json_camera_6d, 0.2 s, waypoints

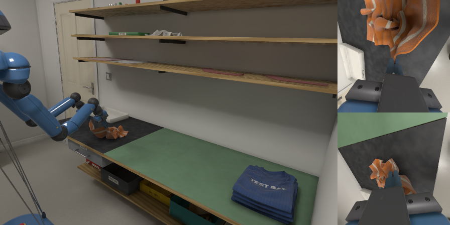R -477 104 1665, 23 77 60, -56 61 -56, 3. L -655 56 1793, 23 76 60, -56 61 -55, 3. Base. Camera 758, 4 -95 -30
{"right": {"position": [-0.477, 0.104, 1.665], "rotation": [0.794, 0.208, -0.571, -0.563, 0.608, -0.561], "gripper": 0.003}, "left": {"position": [-0.655, 0.056, 1.793], "rotation": [0.792, 0.212, -0.572, -0.565, 0.611, -0.555], "gripper": 0.003}, "base": [0.000, 0.000, 0.000]}

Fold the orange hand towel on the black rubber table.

{"right": {"position": [-0.476, 0.083, 1.655], "rotation": [0.794, 0.210, -0.571, -0.545, 0.661, -0.516], "gripper": 0.000}, "left": {"position": [-0.656, 0.034, 1.786], "rotation": [0.792, 0.212, -0.572, -0.548, 0.661, -0.513], "gripper": 0.002}, "base": [0.000, 0.000, 0.000]}
